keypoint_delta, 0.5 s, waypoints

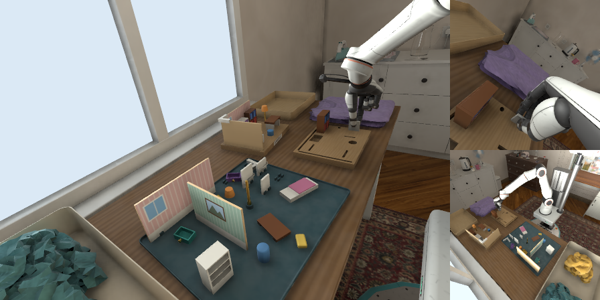R 471 420 893, 3 100 -1, 60 -1 80, 1, tips 21 55 176, 33 78 178, 8 78 178, -15 61 79, -31 59 72. Base. Camera 486, -7 47 88, 99 14 0

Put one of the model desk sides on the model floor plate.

R500504500503499503497499496t501500500i500499500m500499500r500500500l501499500 B500500500
